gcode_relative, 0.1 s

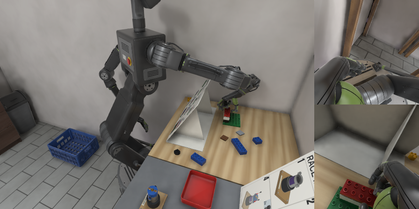R 401 -318 828, -27 -24 -93, -67 75 0, 23, tips 17 20 106, 16 74 108, 6 43 73, -10 41 63, -22 40 56. L -9 111 556, -35 -70 -63, -94 27 21, 96, tips 15 12 123, 21 -106 124, 4 -106 125, -12 -107 122, -28 -104 102. Base. Camera -365 -948 1464, 37 76 -53, 89 -46 -4

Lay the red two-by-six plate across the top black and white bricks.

T1 G91 G1 X-0.9 Y-1.8 Z1.9 A2.6 B-1.9 C-0.5 S23.0
